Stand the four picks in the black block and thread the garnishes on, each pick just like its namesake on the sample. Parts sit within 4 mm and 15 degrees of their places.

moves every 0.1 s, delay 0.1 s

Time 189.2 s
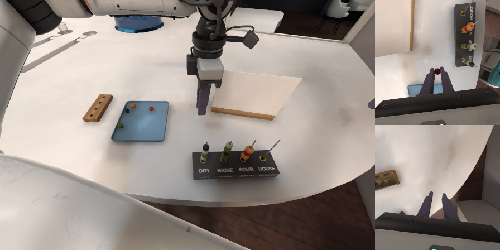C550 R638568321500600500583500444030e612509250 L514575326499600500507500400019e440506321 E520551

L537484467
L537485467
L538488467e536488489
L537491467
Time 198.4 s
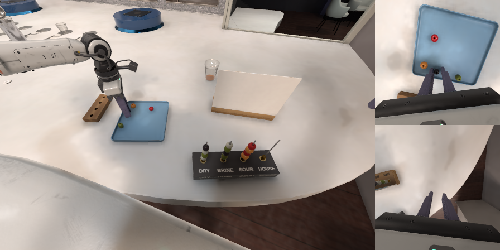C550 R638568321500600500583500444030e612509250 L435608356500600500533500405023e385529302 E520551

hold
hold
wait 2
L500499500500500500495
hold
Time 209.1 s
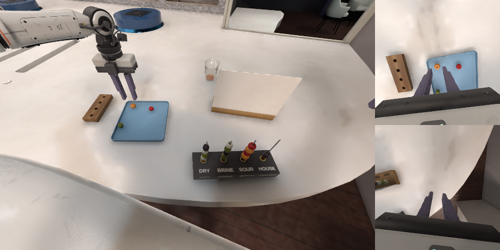C550 R638568321500600500583500444030e612509250 L438596367501600499600499495034e393520308 E520551

hold
L500499500
hold
hold
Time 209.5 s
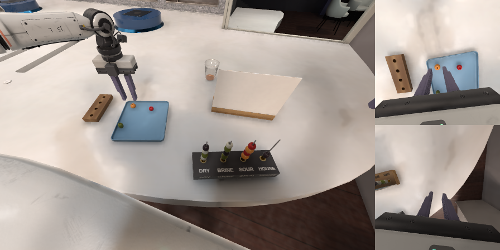C550 R638568321500600500583500444030e612509250 L439596367501600499600499495034e393520308 E520551

hold
L500507500501500501500
L500514500
L500520500e501502501
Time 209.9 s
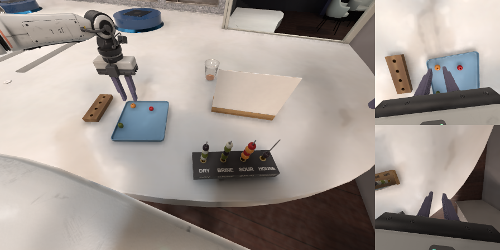C550 R638568321500600500583500444030e612509250 L438599367500600500600500495034e393521308 E520551

L500522500
L500519500
L500514500
L500507500
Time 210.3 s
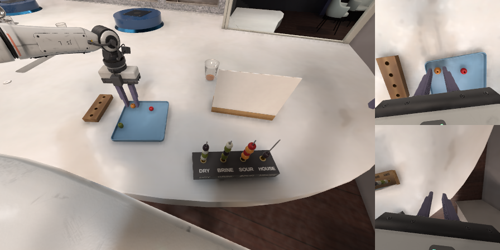C550 R638568321500600500583500444030e612509250 L439607367500600500600500495034e394523309 E520551

hold
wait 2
L500500500500500500483
hold
hold
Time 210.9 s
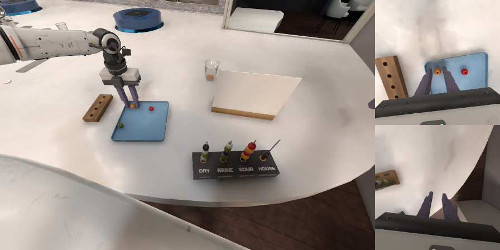C550 R638568321500600500583500444030e612509250 L438608367500600500600500495031e394523309 E520551

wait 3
L500500500500500500494
hold
hold
L500493500
L501486500
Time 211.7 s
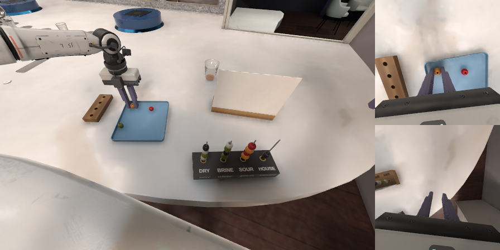C550 R638568321500600500583500444030e612509250 L438607367500600500600500495023e394523309 E520551

L503477499
L507471496500502500500
L521471488500504500500
L534476481500504500500
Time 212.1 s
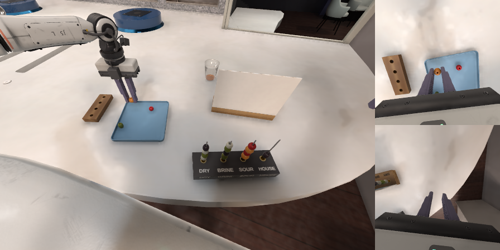C550 R638568321500600500583500444030e612509250 L443595365500600501600500492023e394519308 E520551

L543481477500505500500
L546485475499506500500e518485509
L547487474499506500500
L547487474499505500500
